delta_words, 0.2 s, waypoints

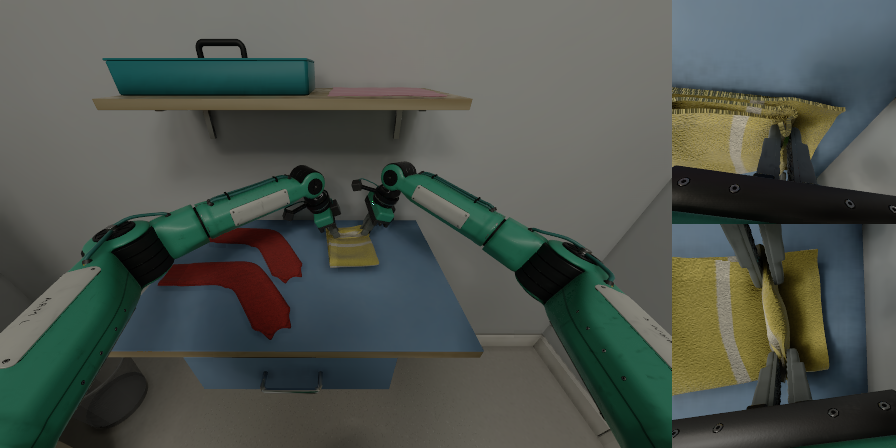R 90 426 612, -35 92 15, -12 -21 97, 8. L -1 427 599, 35 91 23, -12 -20 97, 8. Base. Head 0 33. Camera 1284, 0 55 83, 100 0 0

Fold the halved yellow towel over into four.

R right 1 down 3 away 1 tipaway 0 open 27 L left 2 down 4 away 1 tipleft 1 open 27 B500500500
